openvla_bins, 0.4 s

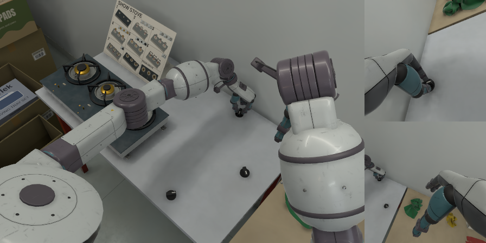R 280 -3 775, -1 62 78, 77 -49 40, 119, tips 21 -14 152, 30 130 154, 6 130 155. L 274 -52 1522, 1 62 78, -97 -19 16, 1, tips 21 -40 153, 25 -68 155, 9 -54 84. Base. Camera 1183, 1 -62 -78

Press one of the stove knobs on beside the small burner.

128 128 128 128 128 128 255 128 128 128 128 128 128 128 128 128 128 125 125 128 128 128 0 128 128 128 128 128 128 128 127 124 128 128 128
